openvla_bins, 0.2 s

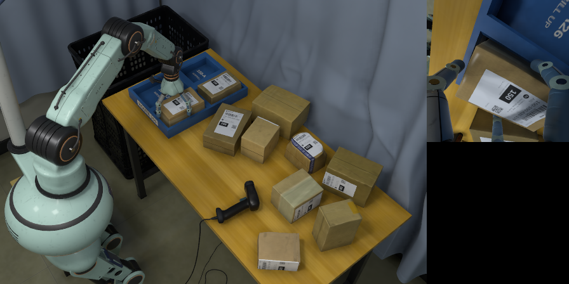R -164 -139 1961, -1 75 66, 80 -39 45, 123, tips 0 -70 148, 60 34 147, -61 34 147. Base. Camera 1467, -1 -65 -76

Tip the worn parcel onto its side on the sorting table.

128 128 128 128 128 128 225 128 128 128 128 128 128 128 129 128 128 128 128
